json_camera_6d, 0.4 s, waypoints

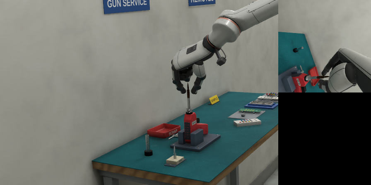R 177 -12 1576, 11 74 66, -97 -6 22, 5, tips 21 47 176, 22 86 178, 9 62 105, -14 57 93, -30 56 85. Base. Camera 1305, -7 -98 -20
{"arm": {"position": [0.177, -0.012, 1.576], "rotation": [-0.200, 0.665, -0.719, -0.974, -0.055, 0.220], "gripper": 0.005, "thumb": [0.021, 0.047, 0.176], "index": [0.022, 0.086, 0.178], "middle": [0.009, 0.062, 0.105], "ring": [-0.014, 0.057, 0.093], "little": [-0.030, 0.056, 0.085]}, "base": [0.000, 0.000, 0.000]}

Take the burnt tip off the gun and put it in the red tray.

{"arm": {"position": [0.175, -0.013, 1.575], "rotation": [-0.193, 0.666, -0.721, -0.976, -0.053, 0.212], "gripper": 0.000, "thumb": [0.022, 0.051, 0.176], "index": [0.023, 0.080, 0.178], "middle": [0.009, 0.062, 0.105], "ring": [-0.014, 0.058, 0.093], "little": [-0.030, 0.056, 0.084]}, "base": [0.000, 0.000, 0.000]}
